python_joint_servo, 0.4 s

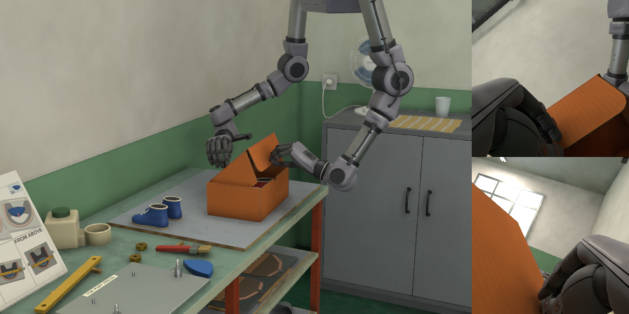R joints -4 6 68 97 -71 -100, 331 -61 140, 9 72 -68, 42 59 68, 0, tips 13 42 124, 21 52 125, 5 50 125, -11 51 122, -29 52 109. L joints -26 2 60 143 -80 -157, 192 42 172, 71 -60 -35, -27 23 -94, 4, tips 14 -37 125, 21 -55 125, 5 -56 126, -11 -54 122, -29 -50 109. Torso joints 758. Base. Camera 720 1814 686, -21 -94 -26, -97 22 -1
right.servo_j([-0.071, 0.098, 1.187, 1.686, -1.246, -1.750])
right.gripper.move(0.000)
right.move_thumb(0.013, 0.042, 0.124)
right.move_index(0.021, 0.052, 0.125)
right.move_middle(0.005, 0.050, 0.125)
right.move_ring(-0.011, 0.051, 0.122)
right.move_little(-0.029, 0.052, 0.109)
left.servo_j([-0.454, 0.038, 1.054, 2.491, -1.397, -2.742])
left.gripper.move(0.004)
left.move_thumb(0.014, -0.037, 0.125)
left.move_index(0.021, -0.055, 0.125)
left.move_middle(0.005, -0.056, 0.126)
left.move_ring(-0.011, -0.054, 0.122)
left.move_little(-0.029, -0.050, 0.109)
torso.move(0.758)
base.move(0.000, 0.000, 0.000)

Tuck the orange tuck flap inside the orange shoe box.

right.servo_j([-0.189, 0.063, 1.400, 1.612, -1.229, -1.640])
right.move_thumb(0.015, 0.048, 0.122)
right.move_index(0.021, 0.048, 0.124)
right.move_middle(0.005, 0.049, 0.125)
right.move_ring(-0.012, 0.051, 0.122)
left.servo_j([-0.442, 0.030, 1.054, 2.468, -1.349, -2.732])
left.gripper.move(0.003)
left.move_ring(-0.012, -0.054, 0.121)
left.move_little(-0.027, -0.050, 0.109)
